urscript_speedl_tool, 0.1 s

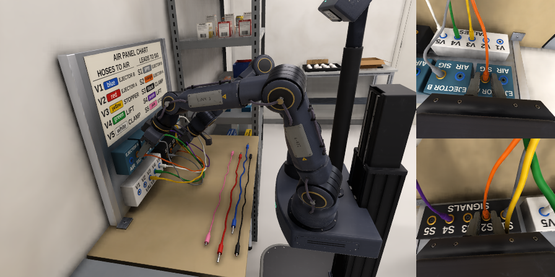R -187 506 1017, -69 71 16, -22 0 -97, 23. L -249 375 748, -62 77 14, -22 1 -98, 23. Base. Camera 1441, -3 42 91, 100 7 0

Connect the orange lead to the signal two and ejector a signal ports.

speedl(in_tool([-0.019, -0.025, -0.139, 0.22, -0.03, 0.25]), a=5) # right
rq_move(203) # right
speedl(in_tool([0.018, 0.018, -0.122, -0.24, 0.00, -0.29]), a=5) # left
rq_move(203) # left
set_base([0.000, 0.000, 0.00])
